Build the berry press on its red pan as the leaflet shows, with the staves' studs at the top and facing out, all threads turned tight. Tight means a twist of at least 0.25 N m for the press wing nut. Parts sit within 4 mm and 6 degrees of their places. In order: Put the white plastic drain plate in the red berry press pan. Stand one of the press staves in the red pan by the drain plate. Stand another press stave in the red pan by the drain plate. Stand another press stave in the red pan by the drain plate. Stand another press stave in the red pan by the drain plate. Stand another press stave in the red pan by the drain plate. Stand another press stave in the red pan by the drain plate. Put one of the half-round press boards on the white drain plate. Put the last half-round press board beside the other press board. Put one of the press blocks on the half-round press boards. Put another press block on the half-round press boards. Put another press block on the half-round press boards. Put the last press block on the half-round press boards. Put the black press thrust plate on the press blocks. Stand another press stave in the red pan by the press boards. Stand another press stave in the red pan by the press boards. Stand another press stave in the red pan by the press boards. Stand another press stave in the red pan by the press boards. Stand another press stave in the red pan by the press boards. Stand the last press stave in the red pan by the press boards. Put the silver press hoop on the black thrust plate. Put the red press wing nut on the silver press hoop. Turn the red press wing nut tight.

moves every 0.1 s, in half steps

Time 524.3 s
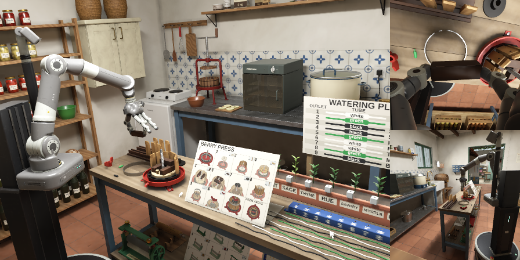C517 R408638707509600498581491442082t500448676i530625657m500554679r470626655e328531654

R502514411503506499500
R509520390503508499500
R524524382503510499500
R542526385503512499500
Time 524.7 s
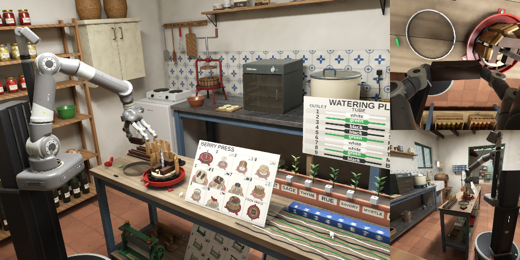C517 R409642688510600499578492439082t500448676i530625657m500554679r470626655e326528643

R561526396501510498500
R576526407501510498500
R587522422501510498500
R587520438501508498500
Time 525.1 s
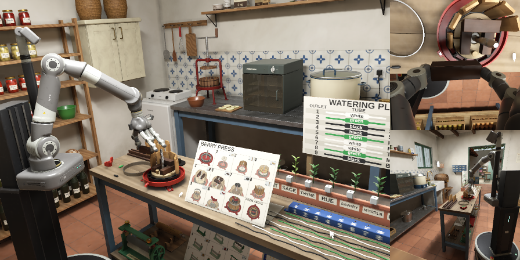C517 R424648666511599500573492432082t500448676i530625657m500554679r470626655e335530645

R571522457501506498500
R551524474501504498500e542522528
R528530491499502497500e529518524
R512534499499502497500
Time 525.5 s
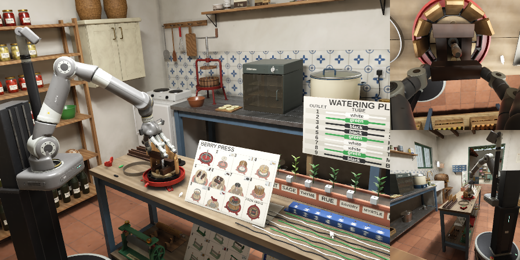C517 R438654657511599500570493429082t500448676i530625657m500554679r470626655e346535651

R502522501
R498506499
hold
hold
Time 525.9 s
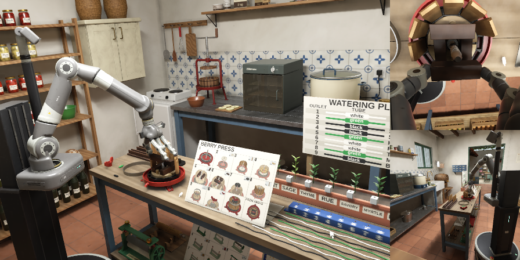C517 R439657657512599500570492429082t500448676i530625657m500554679r470626655e347536651

R501516503
R500532504
R501538503
R500536500500498500500
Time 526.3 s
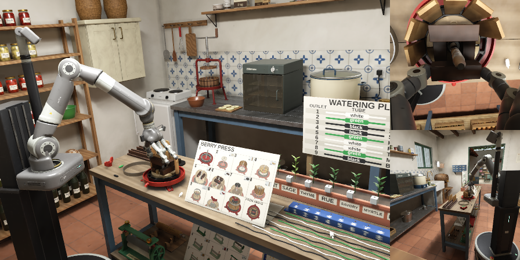C517 R439663657511599500570492429082t500448676i530625657m500554679r470626655e350538653

R500532500
R498526499
R498514499
hold
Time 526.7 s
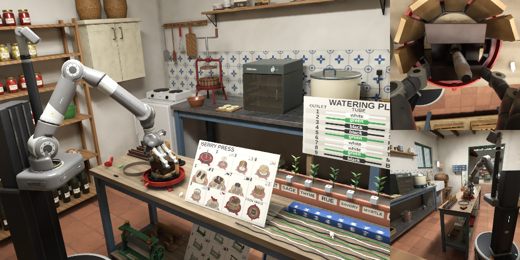C517 R439668658511599500571492430082t500448676i530625657m500554679r470626655e352540654

hold
hold
Rt500498500i500502498m500489499
Rt500499500i500501500m500499500
Rt500499500m500502500
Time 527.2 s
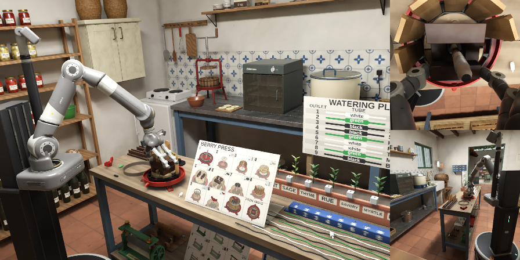C517 R439668657512599500570492430084t500446676i530624657m500553678r470626655e352540654

Rt500499500m500504500
Rt500498500i500499501m500504500
Rt500493500m500506500
Ri500500501m500503500r500499501
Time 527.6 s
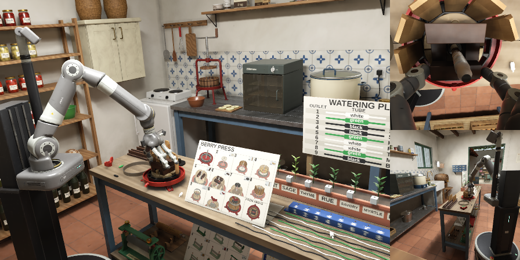C517 R439668657512599500571492430091t500443676i530624657m500558679r470626655e352540654

Rm500501500
Rt500498500
Rr500499501
R500492500i500501499
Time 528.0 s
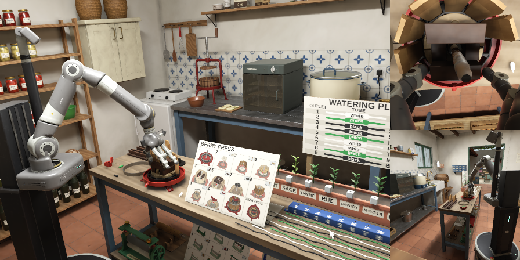C517 R439668657511599500571492430097t500439676i530623658m500560679r470625656e352540654

R500478500
R500470500
R500472500i500502498
R500480500
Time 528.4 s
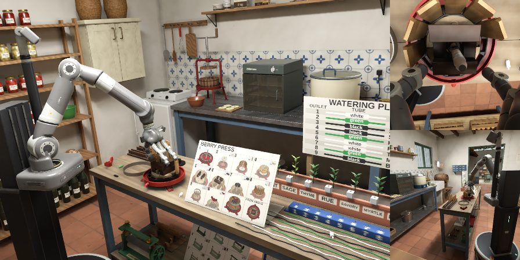C517 R439662658512599500571492430097t500439676i530623659m500560679r470625657e350538653

hold
hold
hold
hold
hold
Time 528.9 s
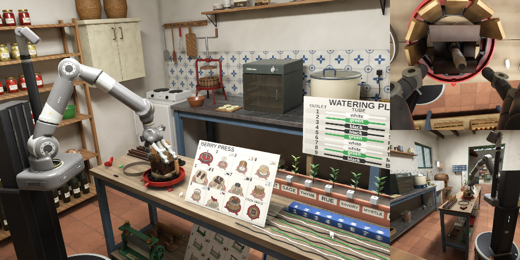C517 R439662658512599500570492430097t500439676i530623659m500560679r470625657e349537652

R502472501t500508500i500502498m500493499
R505444504t500512500m500489499
R511426516m500489500
R520426529499498502500t500507500m500488500
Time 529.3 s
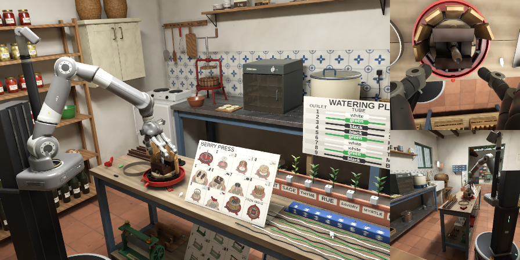C517 R440651659512599501570492430079t500448676i530622660m500550678r470625657e345535650

R537452549498496504500t500510500m500488500
R549486568500494504500t500511500m500488500
R558520582500492504500t500512500m500495500
R559538589500492504500t500505500m500495500
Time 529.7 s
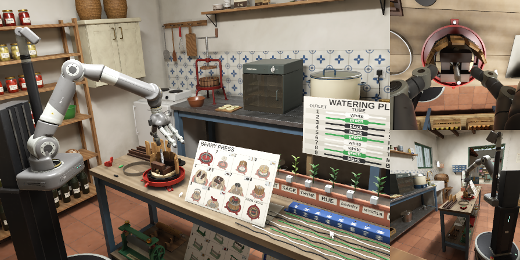C517 R450647673509600501574494433056t500459676i530622660m500538678r470625657e353541657

R554550596500492504500t500505500e565570561
R548556600500490504500t500505499i500502498m500491499r500498502
R539562605500488504500t500502500i500503497m500498500r500500501
R528566604500490504500t500506499i500502498m500492498r500498502
